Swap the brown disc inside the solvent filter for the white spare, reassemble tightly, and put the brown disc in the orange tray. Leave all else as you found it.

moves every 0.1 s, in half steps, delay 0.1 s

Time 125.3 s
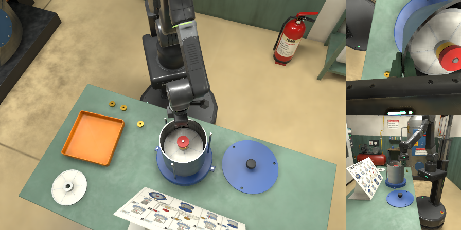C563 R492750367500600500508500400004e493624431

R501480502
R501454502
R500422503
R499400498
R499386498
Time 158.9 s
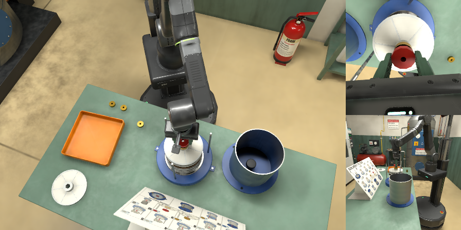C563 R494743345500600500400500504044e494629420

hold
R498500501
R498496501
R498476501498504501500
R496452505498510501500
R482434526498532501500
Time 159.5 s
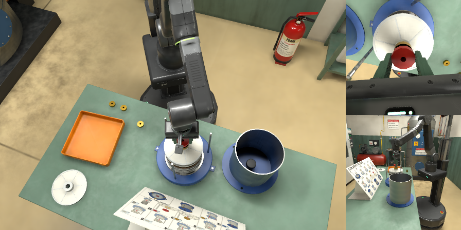C563 R494740345500600500400500503044e493628423

R463434553500554500500
R443450581502562499500
R433470597502562499500
R426486604501564502500
R426498604501568502500
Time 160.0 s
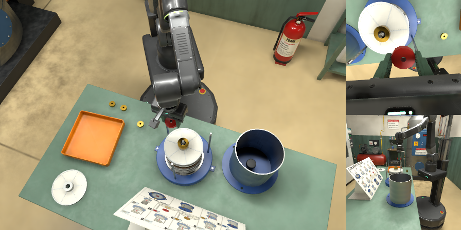C563 R480727363501600499414501551044e486620445

R431526598501576502500
R440556583501582502500
R459590559501582502500
R477614533501576502500
R491626514501568502500
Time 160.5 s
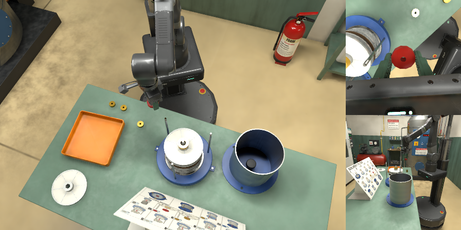C563 R465741385500600500470500595044e483620447

R498626504500564500500
R501624502500562500500
R501622502500560500500
R500612500498554501500
R500596503498544501500
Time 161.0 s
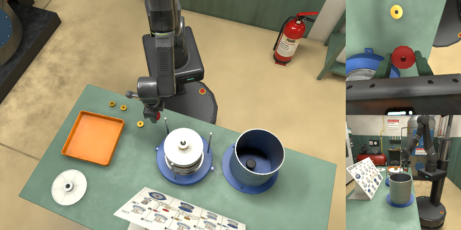C563 R464776386500600501528499596044e482633411

R500568503497528500500
R501544502
R501530502500502500500
R501526502
R501516502
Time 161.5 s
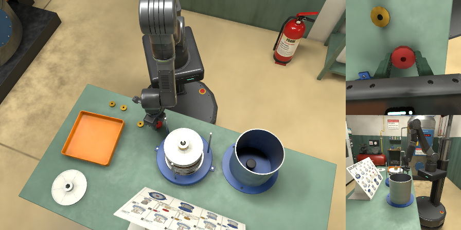C563 R464791386500600500544500590044e481643397

R500504503
hold
hold
R500498500500500500519
hold
hold
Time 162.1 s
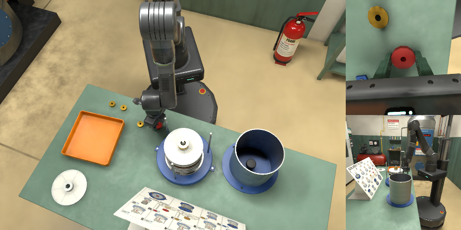C563 R464792386500600500544500590044e481643396

hold
hold
hold
R501496502
R501476502
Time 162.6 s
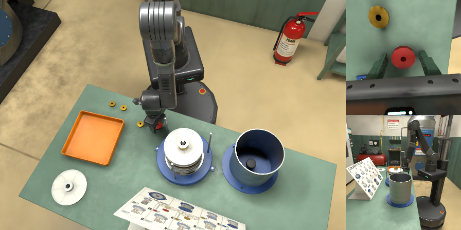C563 R464792385500600500544500590063e481643397

R501450502500502500500
R500420503500506500500
R500396503500510500500
R501382502500512500500
R503378500500514500500
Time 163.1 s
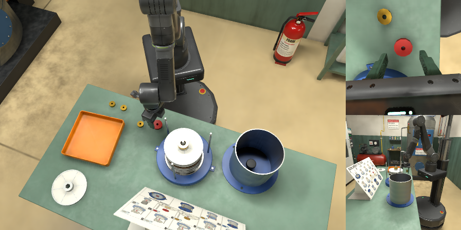C563 R464773386500600500549500587063e482628422

R505378496500514500500
R509380488500514500497
R519386473500514500497
R532394456502516499500
R544408439503516500500
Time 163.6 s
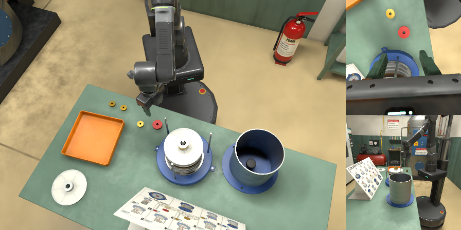C563 R467741381500600499560501580063e484619449

R554422426501514502500
R563438414500514500500
R567450409500514497500
R568456408502514499500
R567468409500514500500
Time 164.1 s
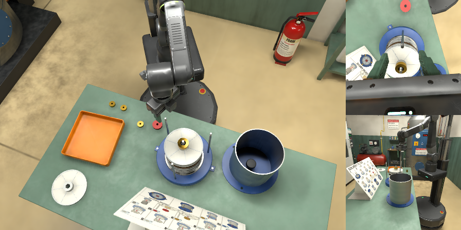C563 R483722360500600500571500571060e488621440

R554514426499516498500
R538564448499518498500
R521596474499514498500
R505604494497510500500
R500588503497506500500
